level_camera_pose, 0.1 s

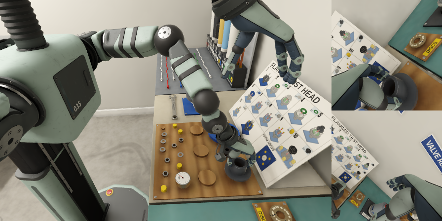R 147 146 294, 0 100 0, 99 0 -11, 81, tips 13 -10 103, 18 89 104, 3 90 105, -11 90 102. L 213 512 382, 0 100 0, -100 0 -1, 41, tips 13 -10 104, 20 -64 105, 6 -63 105, -8 -35 48. Base. Camera 573, -4 59 81, 100 6 0
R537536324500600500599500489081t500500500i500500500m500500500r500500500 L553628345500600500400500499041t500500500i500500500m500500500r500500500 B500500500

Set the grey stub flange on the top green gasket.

L552618351500600500400500499027t501477496i499511498m500512497
